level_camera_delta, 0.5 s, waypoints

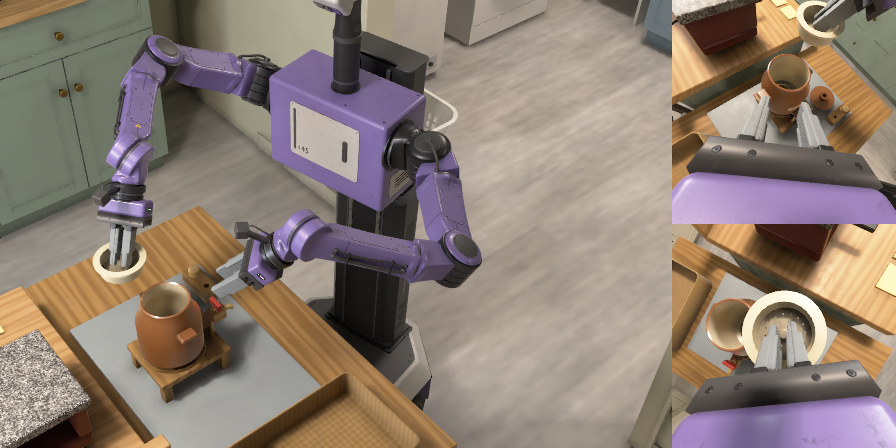R -398 1222 1257, -11 84 -53, -98 0 20, 13. L -187 1201 1180, -76 64 7, 9 0 100, 40. Base. Camera 1498, 2 66 75, 100 -2 0

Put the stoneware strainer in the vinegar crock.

R591511449499488499487 L500500500500500500501 B500500500
